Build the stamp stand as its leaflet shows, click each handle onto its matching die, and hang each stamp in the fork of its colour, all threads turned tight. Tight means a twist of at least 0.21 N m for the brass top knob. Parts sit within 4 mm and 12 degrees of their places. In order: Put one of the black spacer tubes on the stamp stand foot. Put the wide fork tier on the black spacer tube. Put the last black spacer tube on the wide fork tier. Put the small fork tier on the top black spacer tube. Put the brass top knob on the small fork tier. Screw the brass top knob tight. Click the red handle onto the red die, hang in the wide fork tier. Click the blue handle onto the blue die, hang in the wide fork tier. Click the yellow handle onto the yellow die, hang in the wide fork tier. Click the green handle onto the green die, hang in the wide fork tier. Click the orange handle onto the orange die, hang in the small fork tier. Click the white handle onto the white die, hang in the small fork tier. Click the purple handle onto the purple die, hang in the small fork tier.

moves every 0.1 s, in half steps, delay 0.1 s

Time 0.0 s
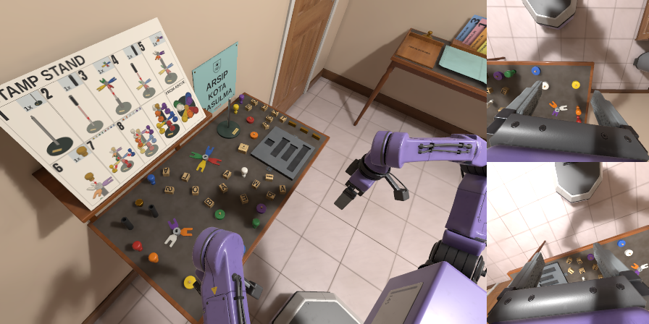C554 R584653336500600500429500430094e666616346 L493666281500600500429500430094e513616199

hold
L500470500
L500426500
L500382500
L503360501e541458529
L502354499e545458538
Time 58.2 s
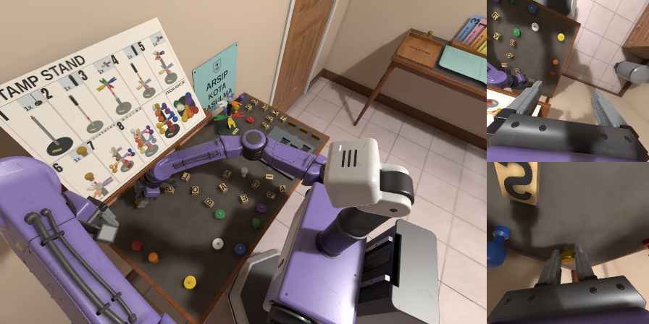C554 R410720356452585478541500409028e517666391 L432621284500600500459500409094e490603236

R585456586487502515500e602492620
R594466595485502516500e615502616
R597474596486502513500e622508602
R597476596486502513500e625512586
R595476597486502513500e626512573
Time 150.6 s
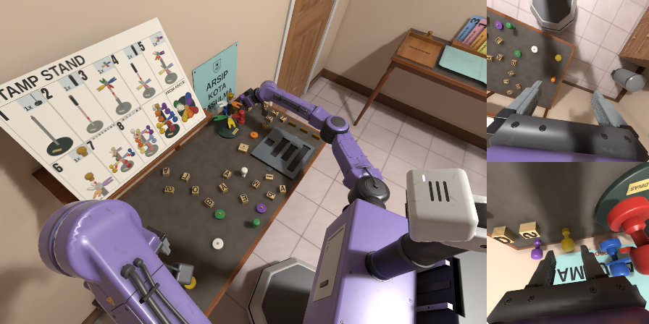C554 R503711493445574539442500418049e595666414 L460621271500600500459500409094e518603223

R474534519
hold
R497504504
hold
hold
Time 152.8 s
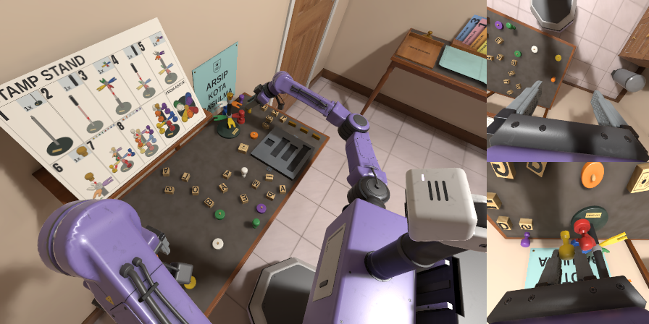C554 R515693472442579520472503404027e614662415 L460621272500600500459500409094e518603223

R497484349497470493500
R486492349497472493500
R475498350496474495500
R467502352496476495500
R461506353496476497500
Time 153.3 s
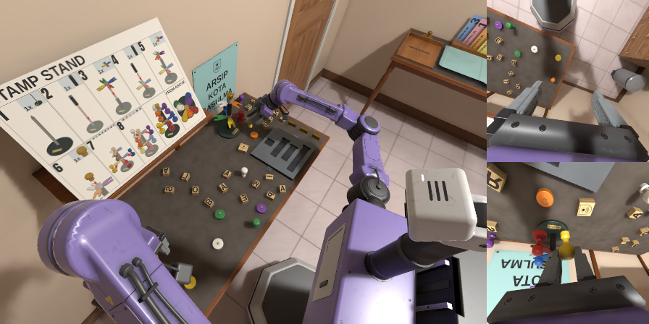C554 R513690443442581507491502400027e623662413 L460621272500600500459500409094e518603223

R457506354498478496500
R455508355498478496500e466502507
R456510357498480496500e460502508
R454512358498480496500e451504508
R455512360498480496500e444502507
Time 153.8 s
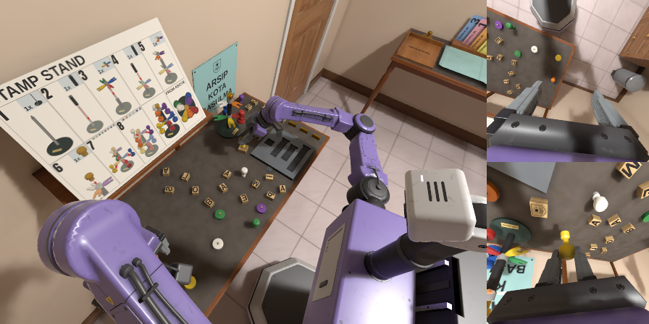C554 R505692414444583498506501400027e619662414 L460621272500600500459500409094e518603224

R455512360498480496500
R453512360499478498500
R453512360499478498500
R453512360499478498500
R455514360500480496500e407498491
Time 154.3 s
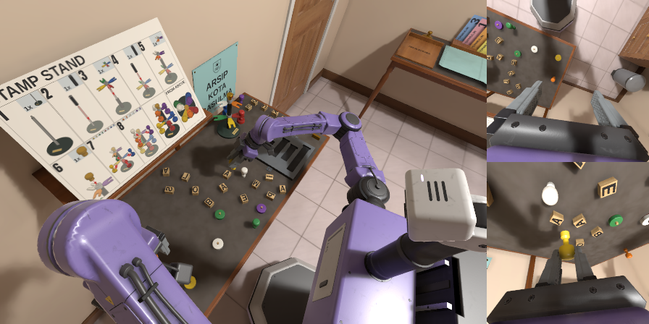C554 R495694386447584489520500402027e606661415 L460621272500600500459500409094e518603223

R453514360500480496500e399498484
R454516362500480496500e397502478
R454516362501478497500e395500470
R454518362501478497500e393500462
R454518362501478497500e391498452
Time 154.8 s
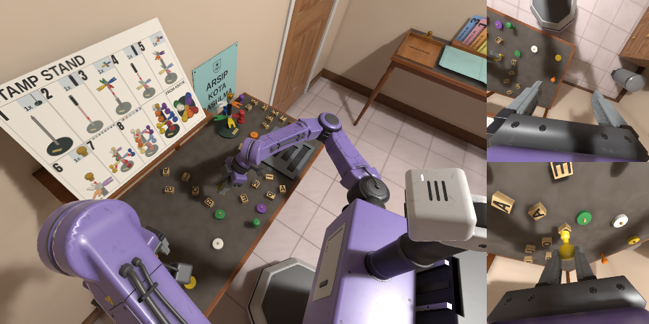C554 R486697358452586483534500406027e585661412 L460621272500600500459500409094e518603223

R454520362502478495500e391496443
R454520362502478495500e395500437
R454520362503476496500e397500427
R455520364503476496500e402504420
R457520363503476496500e408506413
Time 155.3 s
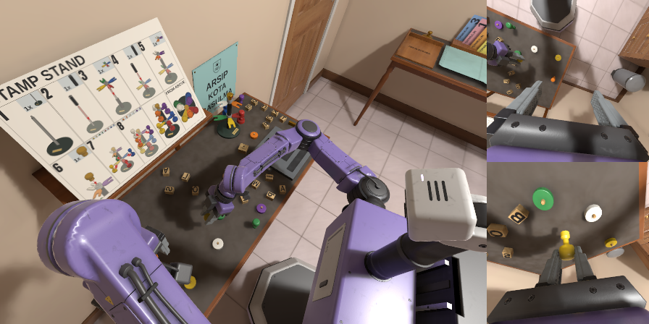C554 R476702330458588477549500413027e563660400 L460621272500600500459500409094e518603223

R460520364503476496500e412504404
R465518371503478496500e424506406
R472514385503480496500e438504412
R483508422501486497500
R491504458
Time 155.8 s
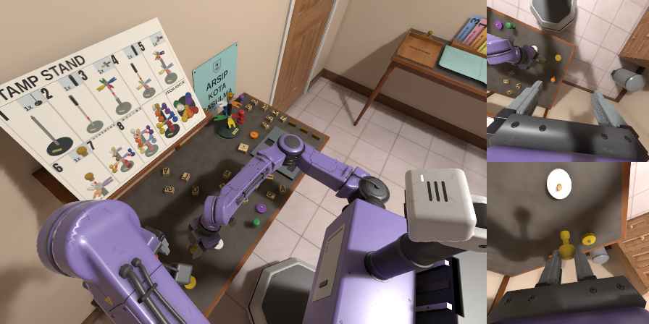C554 R469705304465590473562500421027e546661382 L460621271500600500459500409094e518603223

R497502488500496500500
hold
hold
hold
hold
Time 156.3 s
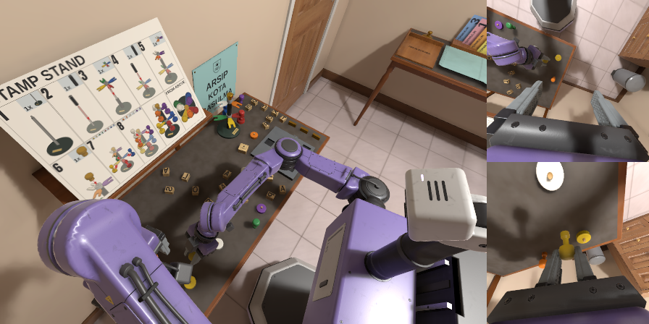C554 R468706301466590472564500423027e543661378 L460621272500600500459500409094e518603223

hold
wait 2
R496498473492500511500
R491498444484500521500
R491500420476500529500e497534493
R491500416475500532500e496540491
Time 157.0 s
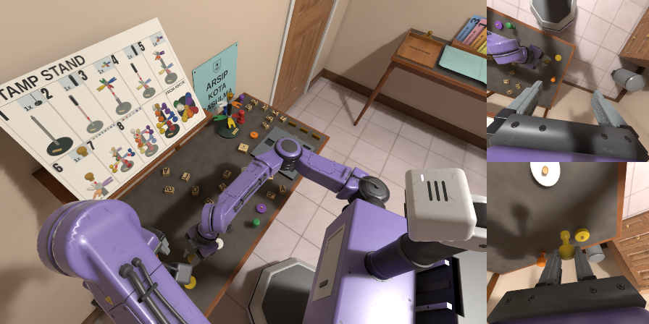C554 R467706298463587469564500423027e543662378 L460621272500600500459500409094e518603223

R493510430477500526500
R494522450483500519500
R496530473490500511500
R498532487
hold
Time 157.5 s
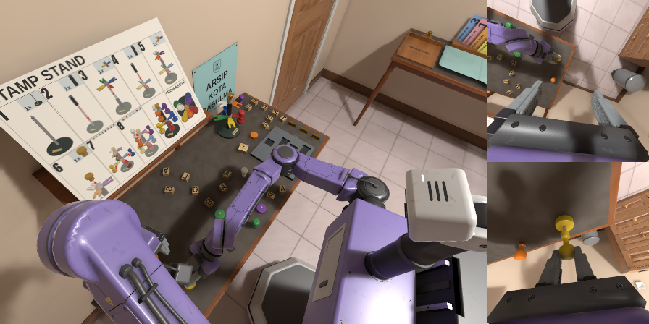C554 R466709285449575458564500423027e543669376 L460621271500600500459500409094e518603223

R502512499
hold
hold
hold
hold
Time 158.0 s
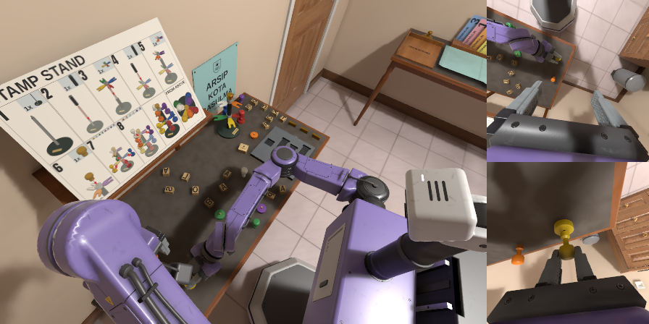C554 R466711284448574458564500423027e543671376 L460621271500600500459500409094e518603223

R500506500
R500510500
R500516500
R500516500
R500520500
R500526500
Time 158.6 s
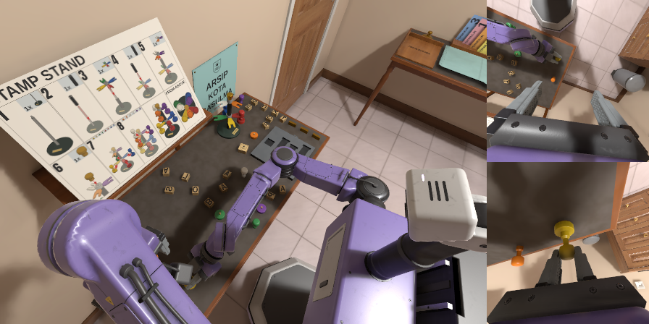C554 R466712284448574457564500423027e543671376 L460621272500600500459500409094e518603223

hold
hold
hold
hold
R498488501e499498498
R500456509503506496500
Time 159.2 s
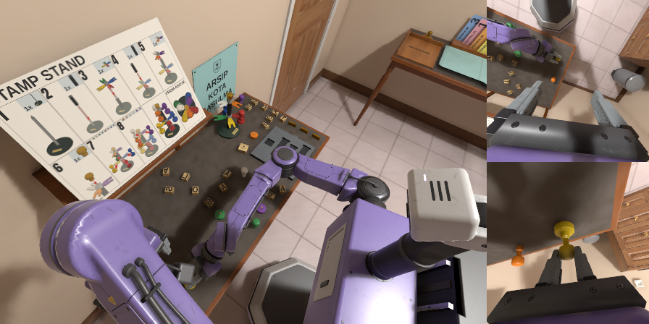C554 R466712284447573457563500423027e543672377 L461621272500600500459500409094e518603223

R508438545501522497500
R519434586500542500500e527448551
R529454621500552500500e546460573
R531470640500554500500e555472578
R532482646500552500500e565476580
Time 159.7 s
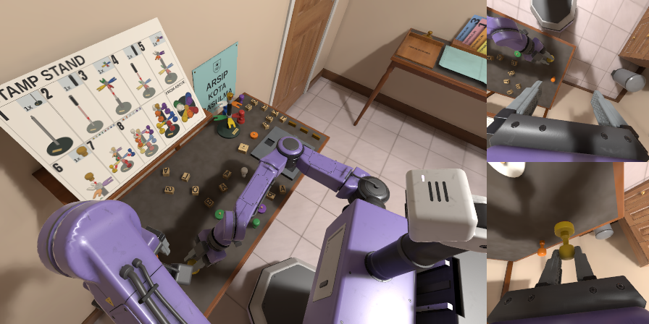C554 R469703297440574469546500411027e546665383 L460621271500600500459500409094e518603223

R533488648500550500500e570478577
R536490649500550500500e575478573
R536490649500548500500e576484566
R536490649499548498500e578486560
R536490649501548497500e576488552
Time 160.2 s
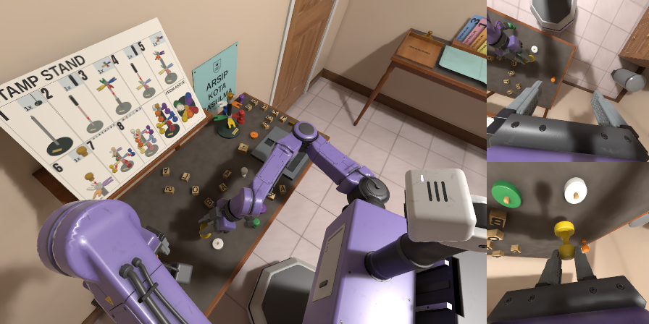C554 R475700327433574491513500401027e561661398 L460621272500600500459500409094e518603224

R538490650501548497500e578490547
R540490649502550499500e581490545
R540492649500550500500e581494539
R540490649500550500500e578496534
R540492649500548500500
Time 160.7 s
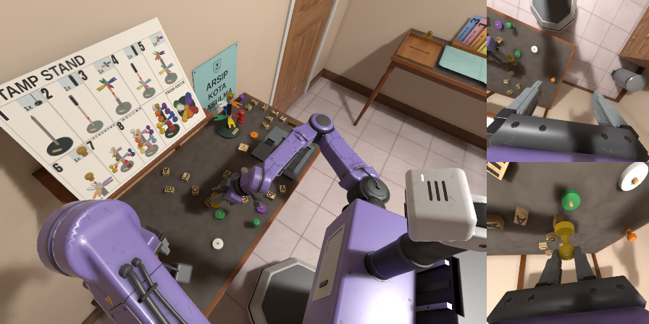C554 R483698357434574513480500402027e577659408 L460621272500600500459500409094e518603223

R540490649502548499500
R540492649502548499500
R542490648502550499500e565500516
R542490648500550500500e561506513
R544490648500548500500
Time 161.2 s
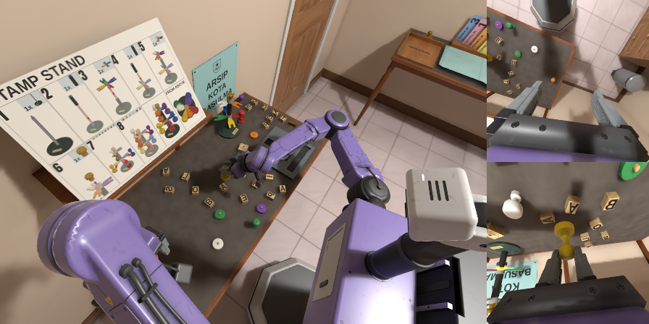C554 R491696387442574535449500414027e592658413 L460621271500600500459500409094e518603223

R543490646500548500500
R543490646500548500500
R543490646502548499500
R544490643500548500500
R545492645500550500500e521504501
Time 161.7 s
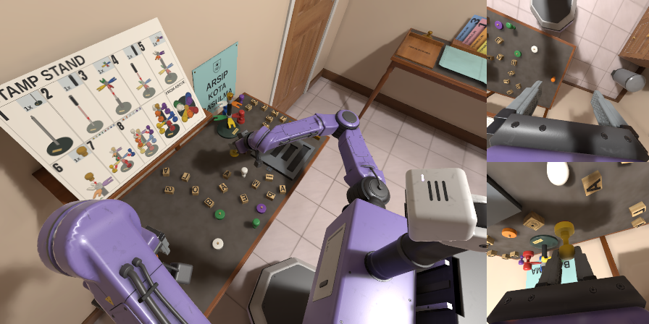C554 R500694416457574551423500436027e602659415 L460621272500600500459500409094e518603223

R541492642500552500500e504504500
R532496633502556499500e484500499
R522498616502554499500e468496498
R512500576502540499500e468496498
R506500539e479500499
